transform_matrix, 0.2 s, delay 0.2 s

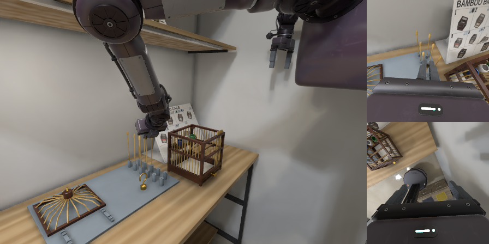R 440 -312 528, 0 0 -100, 0 -100 0, 110. L 593 304 218, 75 -3 -66, -2 -100 2, 7. Base. Camera -112 544 487, 83 -50 -27, -51 -86 4
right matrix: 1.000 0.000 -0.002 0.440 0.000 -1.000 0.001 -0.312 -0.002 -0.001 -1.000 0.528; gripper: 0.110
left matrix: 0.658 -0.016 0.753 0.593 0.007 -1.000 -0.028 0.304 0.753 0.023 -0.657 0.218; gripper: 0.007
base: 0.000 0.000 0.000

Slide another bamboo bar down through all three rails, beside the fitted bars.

right matrix: 1.000 0.000 -0.001 0.439 0.000 -1.000 0.002 -0.312 -0.001 -0.002 -1.000 0.528
left matrix: 0.650 -0.115 0.751 0.576 -0.062 -0.993 -0.099 0.283 0.757 0.017 -0.653 0.293; gripper: 0.004
